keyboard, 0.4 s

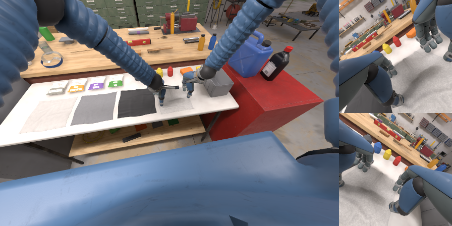R 136 614 639, -1 100 1, -20 -1 98, 48, tips 26 38 198, 37 112 200, 7 112 200, -22 113 193. L -68 648 607, 0 100 1, 13 1 -99, 87, tips 26 -17 198, 37 -130 200, 7 -131 200, -22 -131 194. Camera 1474, 0 81 58, 100 0 0

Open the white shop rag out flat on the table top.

R> x1 L> d1 r15 x10 thumb 0 -11 0 index 0 5 0 middle 0 3 0 ring 0 6 0
